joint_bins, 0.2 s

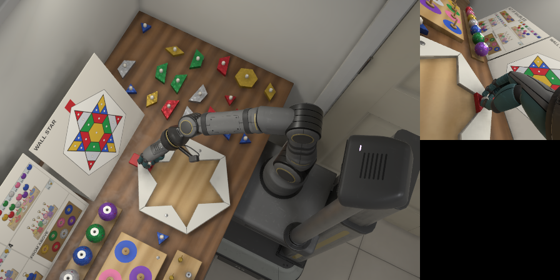R joints 10 3 25 122 53 25 -75, 449 185 40, 8 9 -99, 68 72 12, 4, tips 13 31 105, 20 47 105, 5 48 105. Torso joints 384. Base. Camera 221 591 1461, 6 -37 -93, -90 -43 11

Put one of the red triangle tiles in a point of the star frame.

128 128 128 128 128 128 128 11 129 121 130 129 131 129 128 131 129 128 128 128 128
